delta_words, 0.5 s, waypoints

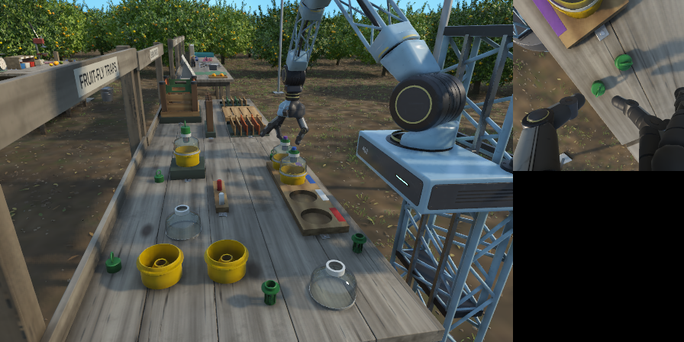R 157 435 1406, 1 100 0, -90 1 43, 47, tips 0 -36 176, 30 124 157, 0 34 178, -30 124 157. Base. Camera 518, 1 39 92, 100 -1 0

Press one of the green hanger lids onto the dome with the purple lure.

R right 1 down 22 away 1 tipleft 1 open 1t500500500i500500501m500500500r500500500 B500500500
